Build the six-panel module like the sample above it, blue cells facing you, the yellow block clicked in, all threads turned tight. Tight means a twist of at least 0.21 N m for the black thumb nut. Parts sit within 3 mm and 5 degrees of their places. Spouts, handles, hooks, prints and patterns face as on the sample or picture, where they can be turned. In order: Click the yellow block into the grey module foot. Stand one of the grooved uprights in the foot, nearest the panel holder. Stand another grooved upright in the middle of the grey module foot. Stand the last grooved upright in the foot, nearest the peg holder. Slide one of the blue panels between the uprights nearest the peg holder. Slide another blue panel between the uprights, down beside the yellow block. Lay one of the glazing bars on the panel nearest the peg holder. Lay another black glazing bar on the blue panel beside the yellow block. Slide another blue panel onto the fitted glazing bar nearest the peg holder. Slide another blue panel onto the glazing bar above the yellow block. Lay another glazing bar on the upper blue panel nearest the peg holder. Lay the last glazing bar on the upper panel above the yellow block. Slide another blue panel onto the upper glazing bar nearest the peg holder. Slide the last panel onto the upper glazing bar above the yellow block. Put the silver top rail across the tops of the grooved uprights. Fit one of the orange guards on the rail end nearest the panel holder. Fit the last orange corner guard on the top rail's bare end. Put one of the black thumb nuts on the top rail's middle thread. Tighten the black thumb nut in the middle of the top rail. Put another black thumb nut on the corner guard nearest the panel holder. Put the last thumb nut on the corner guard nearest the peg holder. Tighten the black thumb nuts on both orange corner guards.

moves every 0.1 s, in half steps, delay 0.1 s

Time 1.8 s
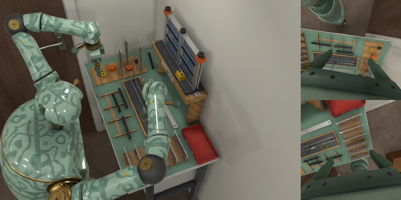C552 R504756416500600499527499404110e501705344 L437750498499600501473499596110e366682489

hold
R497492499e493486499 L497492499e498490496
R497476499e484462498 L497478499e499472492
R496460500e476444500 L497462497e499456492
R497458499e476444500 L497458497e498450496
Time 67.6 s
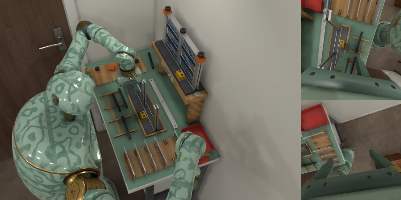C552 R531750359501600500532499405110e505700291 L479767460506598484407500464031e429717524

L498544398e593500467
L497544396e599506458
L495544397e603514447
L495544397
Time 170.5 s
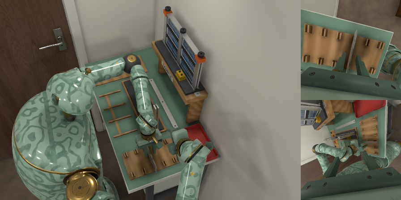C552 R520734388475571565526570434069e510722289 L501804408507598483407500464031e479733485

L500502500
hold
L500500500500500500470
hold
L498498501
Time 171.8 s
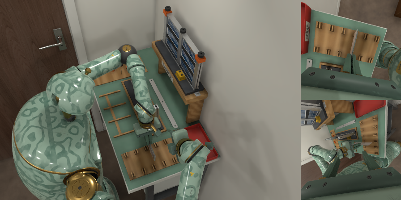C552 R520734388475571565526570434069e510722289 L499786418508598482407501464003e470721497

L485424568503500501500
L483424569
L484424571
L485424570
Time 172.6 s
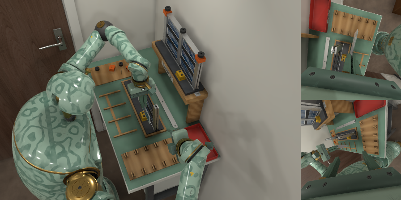C552 R520734388475571565526570434069e510722288 L494755448507598483407501464003e444706515

L520462583
L531484583
L536504576
L528512553
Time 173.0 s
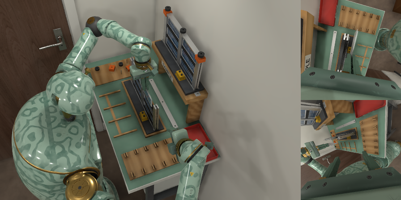C552 R520734388475571565526570434069e510722288 L498749465507598483407500464003e438706518

L514508527
hold
hold
hold
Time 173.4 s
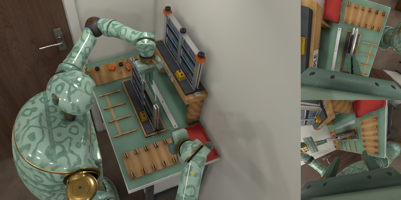C552 R520734388475571565526570434069e510722289 L501750470507598483407500464003e438707519

hold
L500506500
L499514498
L497524499
L497530499498500501500
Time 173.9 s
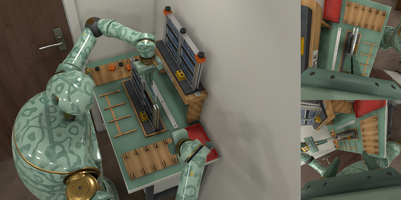C552 R520734388475571565526570434069e510722289 L501752470507598484407500464003e438708519

L499526498e499508503
L499520498e499506503
L500512500e496500502
L498506501e498500501
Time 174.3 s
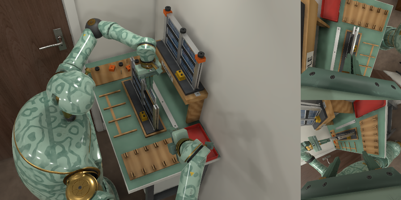C552 R520734388475571565526570434069e510721289 L501758470506598483407500464003e437710520

L500502500
hold
hold
hold
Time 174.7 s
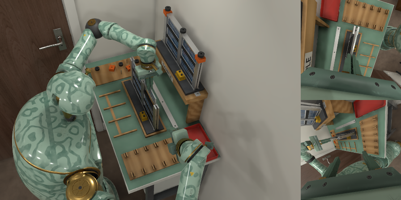C552 R520734388475571565526570434069e510722289 L501758470506598483407500464003e438710520

L497512499
L498526501
L498546501
L500556500
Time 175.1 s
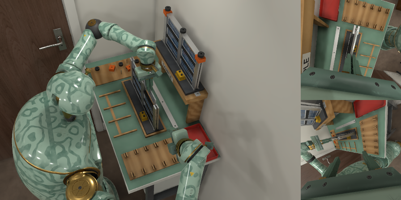C552 R520734388475571565526570434069e510722289 L501761470506598483407500464003e438711520

L499546498
L498526501
L498512501
L498508501
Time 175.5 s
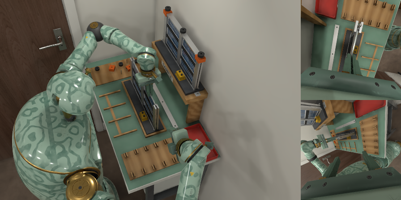C552 R520734388475571565526570434069e510722289 L501771470506598483407500464003e438716521

hold
hold
hold
L499502498500500500533
hold
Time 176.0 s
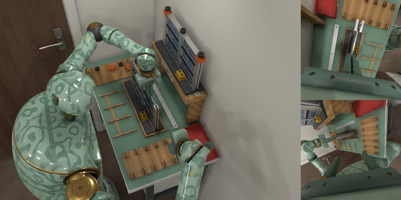C552 R520734388475571565526570434069e510722289 L500771470506598483407500464005e438716521

hold
hold
L500488500
L500470500
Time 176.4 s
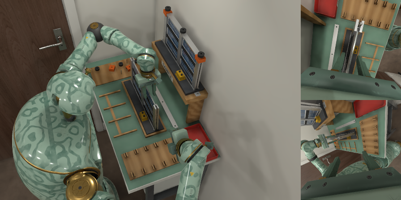C552 R520734388475571565526570434069e510722289 L500771470506598483407500464036e438716521

L501452502502500499500
L503438507504500498500
L515454519508498499500
L531496539515498495500
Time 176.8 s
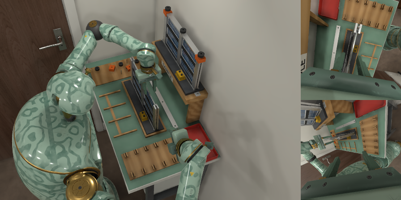C552 R520734388475571565526570434069e510722289 L501761471507599485407501464036e438711520

L543536551524498494500
L545560556525500493500
L543572551522500495500
L535582539517500494500
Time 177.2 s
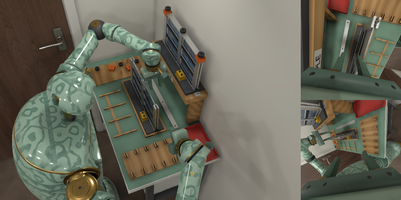C552 R520734388475571565526570434069e510722289 L510769481511599500407510464036e443713518

L525590526511498495500
L517596514
L515600509502500499500
L516602506
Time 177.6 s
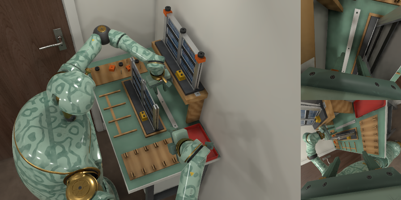C552 R520734388475571565526570434069e510722289 L515788486513599507408514464036e447722518

L519590507
L524570509
L521546508
L510520502
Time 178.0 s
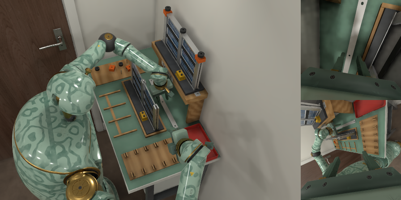C552 R520734388475571565526570434069e510722289 L519804488512599507407514465036e451729516

hold
hold
hold
hold
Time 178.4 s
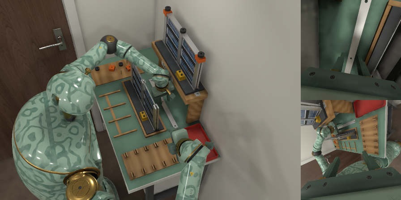C552 R520734388475571565526570434069e510722289 L520807488513599507407514465036e452730515

L498512501
L496524500
L496532500
L500532500
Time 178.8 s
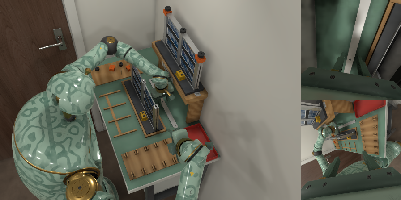C552 R520734388475571565526570434069e510722289 L520811488513599507407514465036e452732515

L500526500
L500516500
hold
L497502499
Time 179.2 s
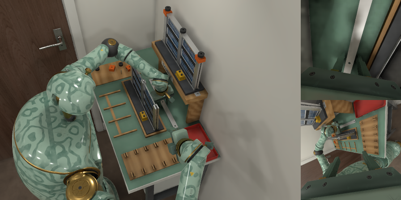C552 R520734388475571565526570434069e510722289 L520815489513599507407514465036e452734515

hold
L497502499500500500465
hold
hold
hold
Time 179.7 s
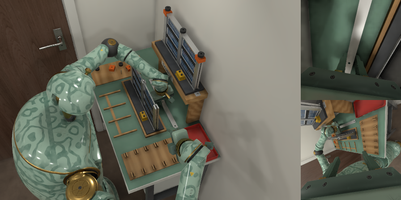C552 R520734388475571565526570434069e510722289 L520815488513599507407514465024e452734515

L495486498
L489456496e492470506
L484424494
L478406490
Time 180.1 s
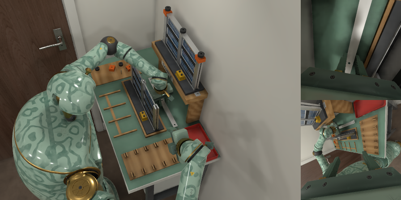C552 R520734388475571565526570434069e510722289 L518807488513599507408515465024e450729516

L476402491
L481398493
L484398494
L485396496
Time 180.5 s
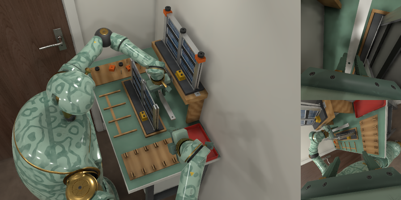C552 R520734388475571565526570434069e510722289 L514787486513599507408515465024e445719518

L476400495501500502500
L463406495500500504500
L450412496498500505500
L437418496497500508500
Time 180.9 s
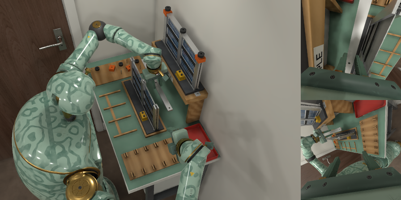C552 R520734388475571565526570434069e510722289 L507767485511599506407513464024e439710519

L432430495497500508500
L439448497497500508500
L455468498
L479484498
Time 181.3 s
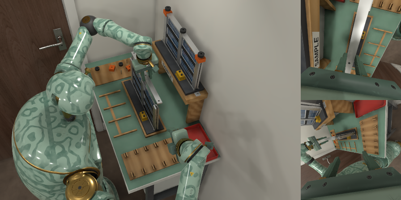C552 R520734388475571565526570434069e510722289 L496756485507600504407508464024e431706521

hold
hold
hold
hold
L497504499502500499500
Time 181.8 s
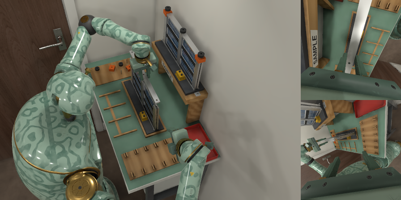C552 R520734388475571565526570434069e510722289 L495756485506600504407507464024e430706521

L497510499503500497500
L497518499503500492500
L498524501502500490500
L498522501501500493500
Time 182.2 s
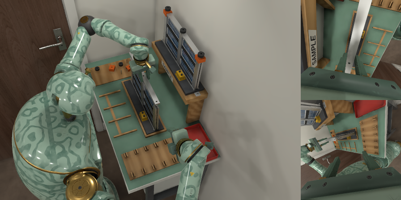C552 R520734388475571565526570434069e510722289 L495760484511599505407512464024e429708522

L498514501
L497508499502500499500
L499506498
hold
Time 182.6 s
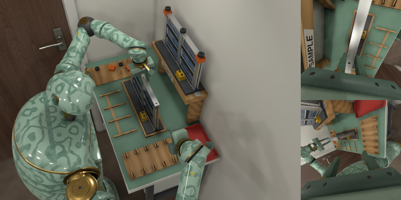C552 R520734388475571565526570434069e510722289 L495762484512599506408514464024e429710522

hold
hold
L498500501
L498506501
L497512499
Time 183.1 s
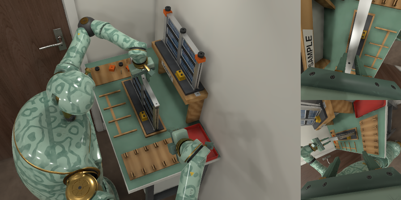C552 R520734388475571565526570434069e510722289 L495763485512599506408514464024e429710523

L499514498
L499510498
L497506499
L498502501
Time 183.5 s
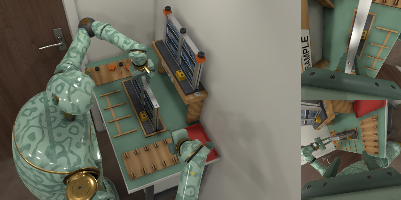C552 R520734388475571565526570434069e510722289 L495766484512599506408514464024e429711523

hold
hold
hold
L499502498500500500534
hold
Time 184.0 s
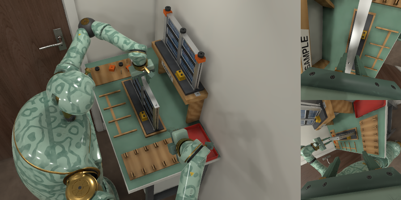C552 R520734388475571565526570434069e510722289 L495766484513599506408514464038e429711523

hold
L498498501
L498484501
L497458503500498500500
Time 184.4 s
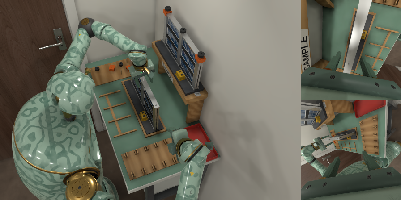C552 R520734388475571565526570434069e510722289 L495765485513599506408514464058e429711523

L494452516498488501500
L487470534496476502500e473490503
L482488548494466501500
L480496553494462501500
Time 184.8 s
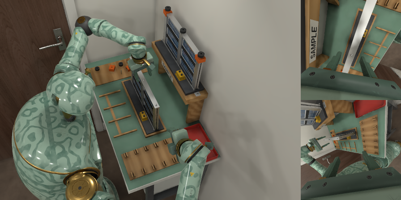C552 R520734388475571565526570434069e510722289 L492758491511599505414512450058e424709523

L481496555496462502500
L481498555496462502500
L481498555496462502500
L479498556496462502500
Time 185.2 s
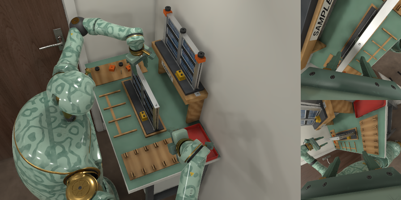C552 R520734388475571565526570434069e510722289 L488758502509600505431509428058e416712525

L479496556496462502500
L480496553496462502500
L480498553496462502500
L481498555496462502500
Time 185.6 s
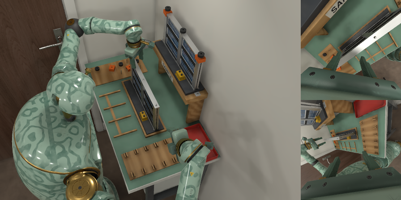C552 R520734388475571565526570434069e510722289 L484758514506600504454506411058e411715526

L481498555496462502500
L481496555499462503500
L480496553499462503500
L480498553499462503500
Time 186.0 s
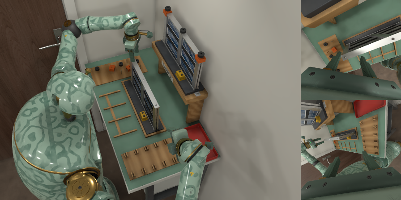C552 R520734388475571565526570434069e510722289 L480757526504600503481504402058e407717527

L480498553498462501500
L480498553498462501500
L481498555499462503500
L483498554497462503500
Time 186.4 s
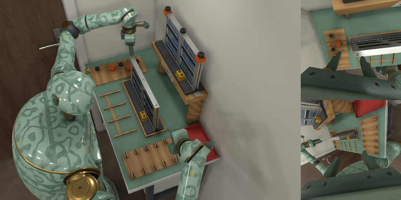C552 R520734388475571565526570434069e510722289 L476757537502600502509502400058e405719527

L483496554499460503500
L480498553499462503500
L480500553499464503500
L481506550499464503500e502496499
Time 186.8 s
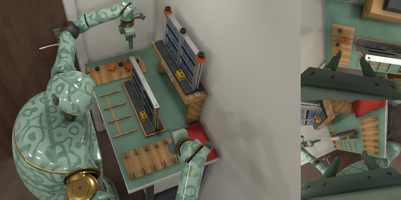C552 R520734388475571565526570434069e510722289 L472757549500600501536501407058e405719527

L486522541501470502500e500498500
L490544531501478502500
L493570519501486502500
L497592508
